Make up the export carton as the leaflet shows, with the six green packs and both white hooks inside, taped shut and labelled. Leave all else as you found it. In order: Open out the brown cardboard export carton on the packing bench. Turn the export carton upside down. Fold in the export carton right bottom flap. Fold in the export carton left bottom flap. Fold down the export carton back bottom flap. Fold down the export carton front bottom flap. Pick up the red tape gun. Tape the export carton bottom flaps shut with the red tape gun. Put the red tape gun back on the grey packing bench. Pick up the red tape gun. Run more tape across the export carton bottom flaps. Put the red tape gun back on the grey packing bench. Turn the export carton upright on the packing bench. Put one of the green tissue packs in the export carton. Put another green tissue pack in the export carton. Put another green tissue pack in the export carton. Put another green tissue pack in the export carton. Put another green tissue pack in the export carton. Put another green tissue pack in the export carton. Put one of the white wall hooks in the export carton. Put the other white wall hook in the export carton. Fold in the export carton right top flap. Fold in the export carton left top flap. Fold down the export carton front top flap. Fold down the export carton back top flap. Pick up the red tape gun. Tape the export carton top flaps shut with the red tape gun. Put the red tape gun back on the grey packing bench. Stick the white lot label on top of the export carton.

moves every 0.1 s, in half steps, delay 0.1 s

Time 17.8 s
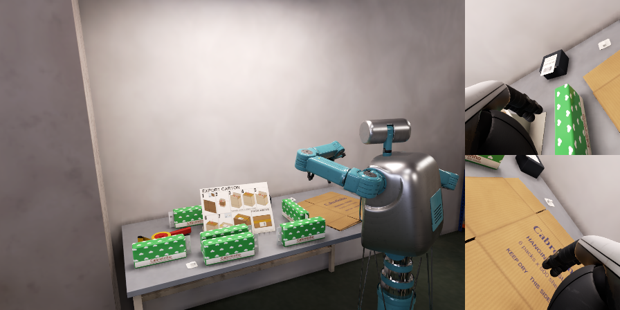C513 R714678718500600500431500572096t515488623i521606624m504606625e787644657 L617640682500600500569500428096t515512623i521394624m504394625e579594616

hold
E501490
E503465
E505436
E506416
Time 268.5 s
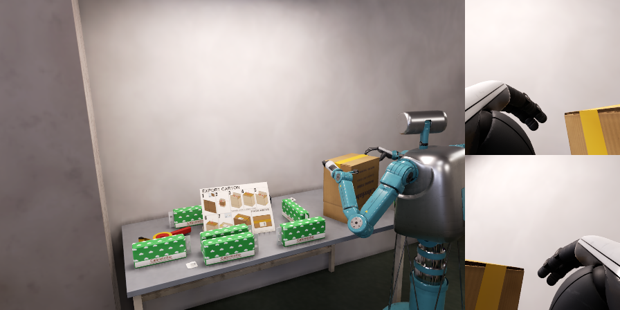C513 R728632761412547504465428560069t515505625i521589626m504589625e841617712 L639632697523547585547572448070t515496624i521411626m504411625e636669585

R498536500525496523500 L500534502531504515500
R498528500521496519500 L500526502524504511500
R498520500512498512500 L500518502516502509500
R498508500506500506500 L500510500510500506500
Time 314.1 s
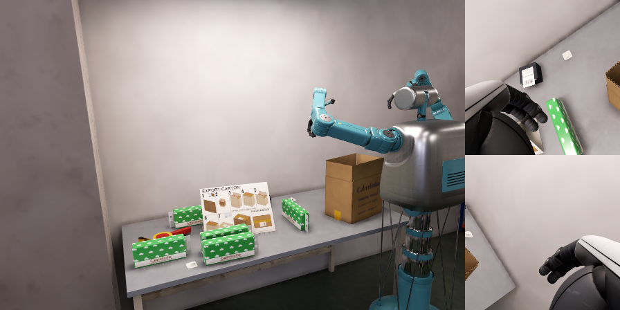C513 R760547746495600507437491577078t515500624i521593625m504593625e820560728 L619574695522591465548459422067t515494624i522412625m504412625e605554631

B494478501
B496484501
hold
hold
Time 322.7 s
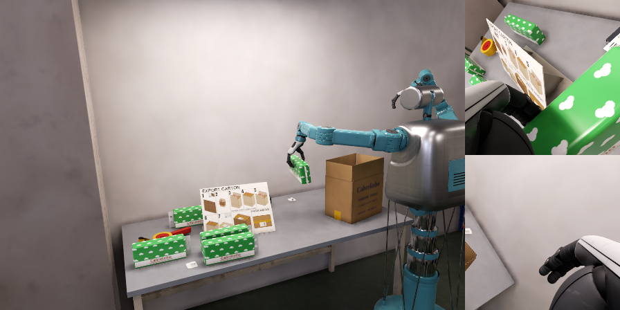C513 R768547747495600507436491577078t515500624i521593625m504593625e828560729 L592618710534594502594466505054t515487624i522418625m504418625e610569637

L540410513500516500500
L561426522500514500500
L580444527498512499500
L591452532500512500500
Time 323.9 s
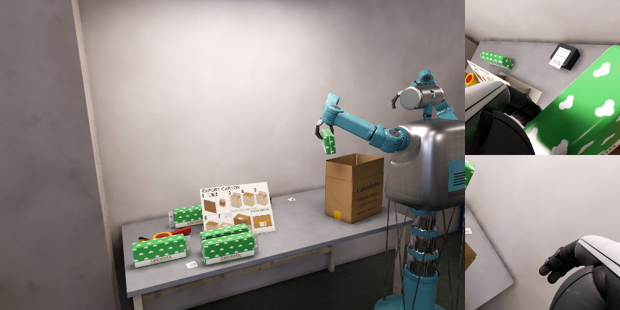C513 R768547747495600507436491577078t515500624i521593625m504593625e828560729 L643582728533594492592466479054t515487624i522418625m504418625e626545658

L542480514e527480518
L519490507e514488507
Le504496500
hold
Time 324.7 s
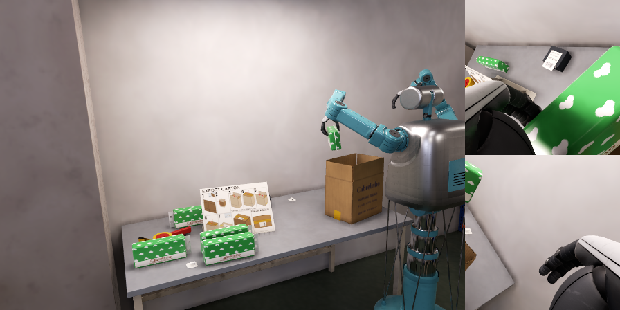C513 R768547747495600507436491577078t515500624i521593625m504593625e827560729 L651578730533594491591466477054t515487624i522418625m504418625e632540662

R501458498e500460496 L498456499e492514521
R501450498e497454496 L498450499e498496517
R500450500e496452496 L500450500e504476509
R499458502e497458496 L502456501500502500500e504464502
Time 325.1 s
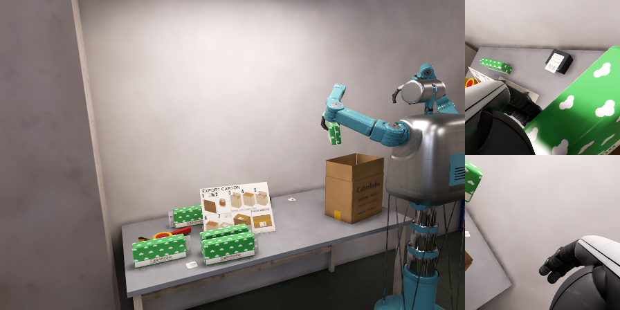C513 R768537746494600507436491577078t515500624i521593625m504593625e827552728 L651568730533594492591466477054t515487624i522418625m504418625e631542666

R499470502e504468497 L502470501e501466498
hold
hold
hold
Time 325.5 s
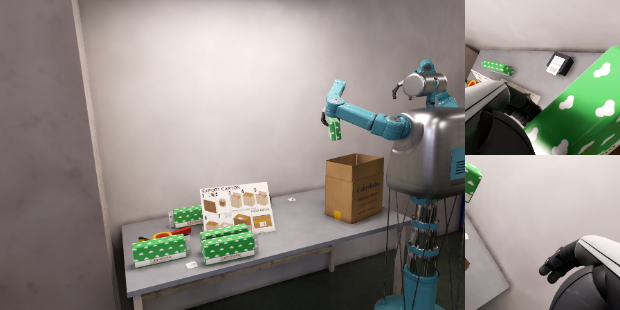C513 R768532746495600507436491577078t515500624i521593625m504593625e827545727 L651564730533594491591466476054t515487624i522418625m504418625e631536666

hold
L500496500
hold
L503498499498504499500
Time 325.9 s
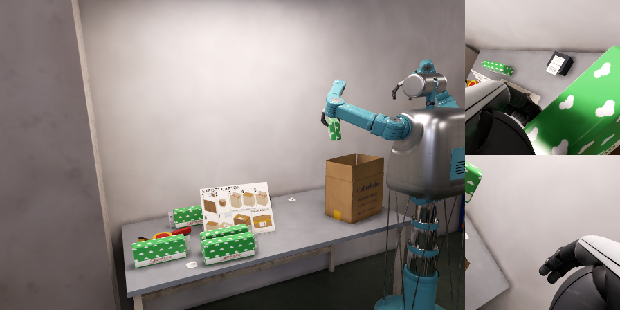C513 R768532747495600507436491577078t515500624i521593625m504593625e827545727 L651563730533594491591466476054t515487624i522418625m504418625e631536666

L505502498496510500500e502492496
L508504497494520499500e503486495
L512504495492528498500e503486495
L512506495492532498500e503484495
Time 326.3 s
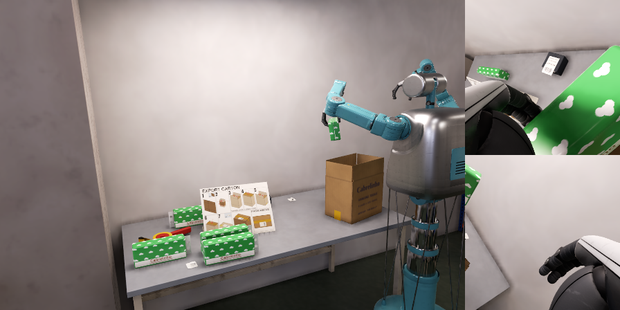C513 R768532747495600507436491577078t515500624i521593625m504593625e827545727 L652564730532593484588464468054t515487624i522418625m504418625e632535666

L513508493489534499500e506482496
L514508494489536499500e506484496
L514508494490536497500e508482497
L514506494490536497500e508484497
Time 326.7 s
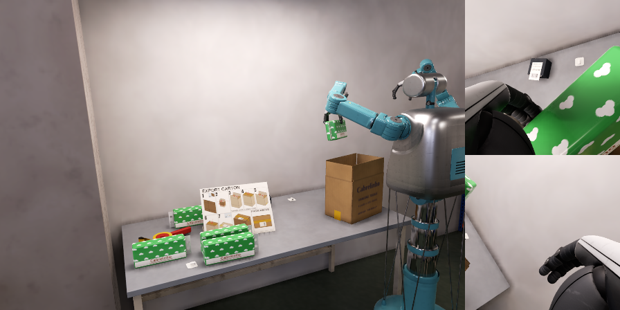C513 R768532747495600507436491577078t515500624i521593625m504593625e827545727 L655566728527591469576460449054t515487624i522418625m504418625e633531665

L514508494489534499500e509488500
L514508494489534499500e510488503
L512508495490536497500e507494504
L512506495490536497500e503504504
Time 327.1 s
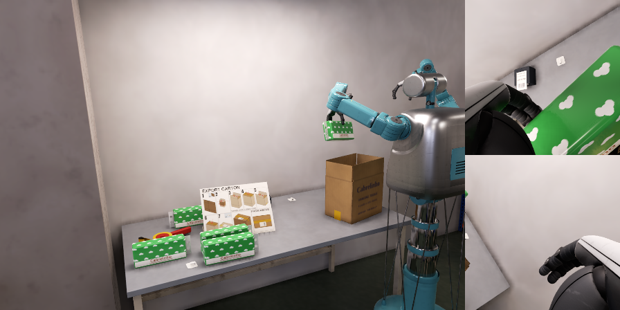C513 R768532747495600507436491577078t515500624i521593625m504593625e827545727 L658568726518588456560455434054t515487624i522418625m504418625e635528665

L509506496492534498500e502506505
L509506496493534496500e502504505
L510506494491536496500
L510506494490536497500
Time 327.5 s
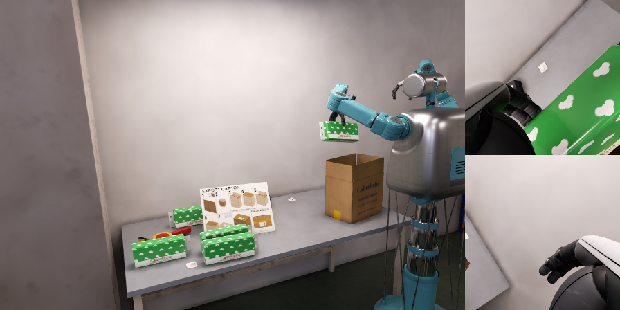C513 R768532747495600507436491577078t515500624i521593625m504593625e827545727 L660570725507585448540449424054t516487624i522418625m504418625e635529666

L510508494492536498500
L510506494492536498500
L510506494490536497500
L509506496490534497500
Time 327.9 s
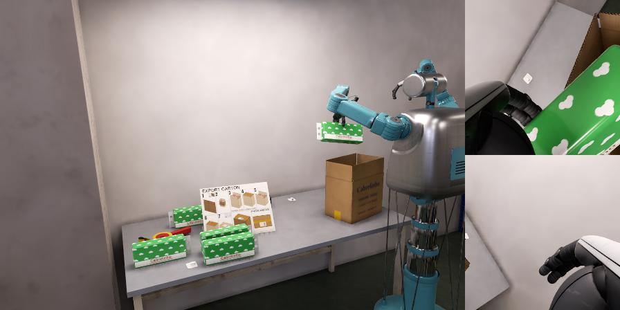C513 R768532747495600507436491577078t515500624i521593625m504593625e827545727 L661571723493581442518444419054t516487624i522418625m504418625e635531668

L508506497493534496500
L508506497493536496500
L508506497493536496500
L507506499493536496500e504502504
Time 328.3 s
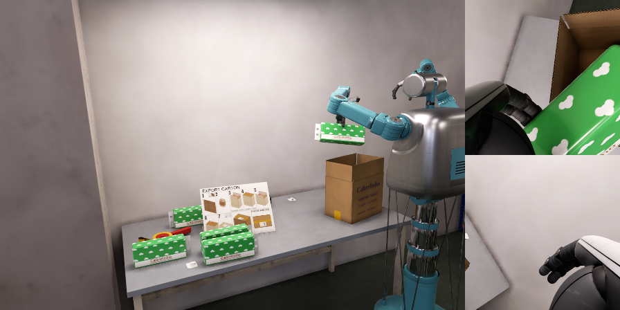C513 R768532747495600507436491577078t515500624i521593625m504593625e827545727 L662573722479578441494439421054t516487624i522418625m504418625e636533670

L507506499494536495500
L505506498493536496500
L506508496493536496500
L508506497493536496500
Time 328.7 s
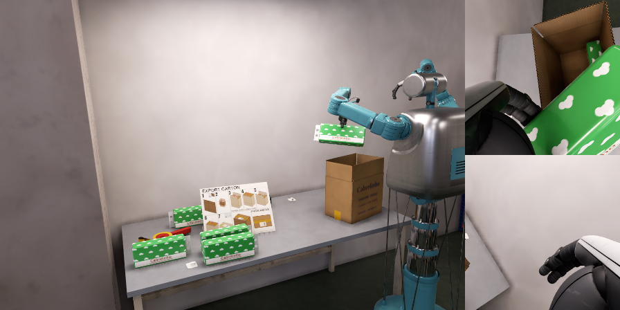C513 R768532747495600507436491577078t515500624i521593625m504593625e827545727 L663574722466576445472436429054t516487624i522418625m504418625e637534671

L508506497494536495500
L507506499494534495500
L506506501496534496500
L508506502496536496500
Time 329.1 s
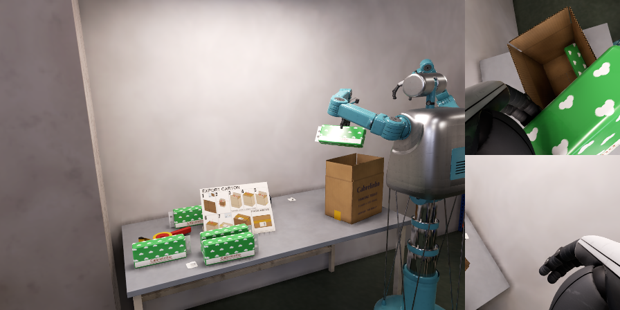C513 R768532747495600507436491577078t515500624i521593625m504593625e827545727 L664576722455575452452434442054t516487624i522418625m504418625e637536673

L508508502496536496500e504504504
L508508502494536495500e506502505
L508506502494536495500
L508506502496536494500
